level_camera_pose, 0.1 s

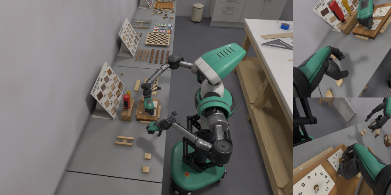R 40 1251 1171, -1 100 2, 26 2 -97, 7, tips 17 31 106, 19 62 108, 7 44 65, -9 41 58, -21 41 52. L 60 1161 898, 0 100 0, 84 0 -54, 44, tips 15 -17 124, 24 -77 125, 7 -77 125, -10 -40 66, -21 -39 59. Base. Camera 2155, 0 68 73, 100 -1 0
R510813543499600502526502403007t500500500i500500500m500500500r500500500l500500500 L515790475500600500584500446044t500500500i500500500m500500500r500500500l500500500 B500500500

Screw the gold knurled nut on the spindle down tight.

R510813543499600501484501401000t502507497i500492497m500501499r499501499l500500498 Lt500499500i500501500
